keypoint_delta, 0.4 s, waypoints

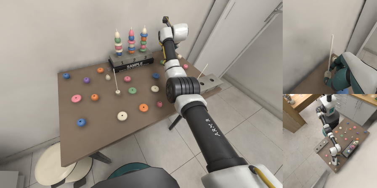R 184 360 689, -37 87 33, 67 0 75, 7, tips 15 31 124, 16 62 125, 7 44 69, -10 40 61, -21 39 55. Base. Head -14 37. Camera 409, 5 79 61, 100 -6 0

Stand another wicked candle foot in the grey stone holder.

R574440490518509494509509484t501511497i501490497m500500496r500501497l500501497 B500500500
